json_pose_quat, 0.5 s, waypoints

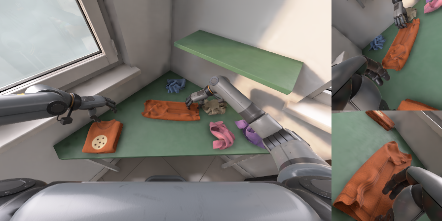R 567 -187 817, -1 1 -100, 6 100 1, 43, tips 17 17 123, 26 76 125, 6 77 124, -15 77 121. L 418 288 953, 0 -1 -100, -72 70 -1, 62, tips 17 -7 123, 27 -86 125, 6 -86 125, -16 -86 121. Base. Head 0 54. Camera 123 0 1401, 58 0 -81, 0 -100 0
{"right": {"position": [0.567, -0.187, 0.817], "rotation": [0.005, -0.030, -1.000, -0.006], "gripper": 0.043, "thumb": [0.017, 0.017, 0.123], "index": [0.026, 0.076, 0.125], "middle": [0.006, 0.077, 0.124], "ring": [-0.015, 0.077, 0.121]}, "left": {"position": [0.418, 0.288, 0.953], "rotation": [0.000, -0.388, 0.921, -0.004], "gripper": 0.062, "thumb": [0.017, -0.007, 0.123], "index": [0.027, -0.086, 0.125], "middle": [0.006, -0.086, 0.125], "ring": [-0.016, -0.086, 0.121]}, "base": [0.000, 0.000, 0.000], "head": [0.000, 0.949]}

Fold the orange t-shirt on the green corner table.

{"right": {"position": [0.568, -0.187, 0.801], "rotation": [0.004, -0.031, -1.000, -0.003], "thumb": [0.017, 0.016, 0.123]}, "left": {"position": [0.418, 0.288, 0.952]}}
